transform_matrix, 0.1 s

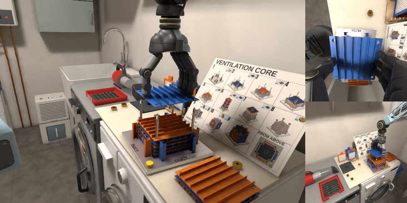R 582 -163 217, 2 0 -100, 91 -42 1, 114, tips 0 -70 177, 30 68 179, 0 68 178, -30 68 178. Base. Camera 92 -519 402, 71 60 -36, 65 -76 3
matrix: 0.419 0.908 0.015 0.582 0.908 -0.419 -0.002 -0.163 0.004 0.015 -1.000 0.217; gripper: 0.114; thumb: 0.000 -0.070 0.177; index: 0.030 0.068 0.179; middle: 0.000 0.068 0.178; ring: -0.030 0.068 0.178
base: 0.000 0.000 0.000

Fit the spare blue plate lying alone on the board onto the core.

matrix: 0.420 0.908 0.014 0.580 0.908 -0.420 -0.007 -0.167 0.000 0.016 -1.000 0.203; gripper: 0.099; thumb: 0.000 -0.054 0.178; index: 0.030 0.061 0.179; middle: 0.000 0.059 0.179; ring: -0.030 0.060 0.179
